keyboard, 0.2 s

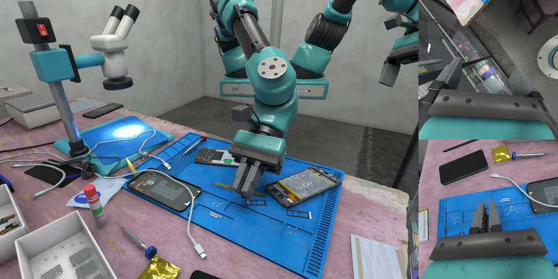R 50 279 334, -44 57 -69, -84 1 54, 8. L 471 154 569, -34 86 -38, -13 36 92, 94. Camera 336, -2 47 88, 100 5 0

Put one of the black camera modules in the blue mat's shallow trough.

R> a4 f5 s8 x3
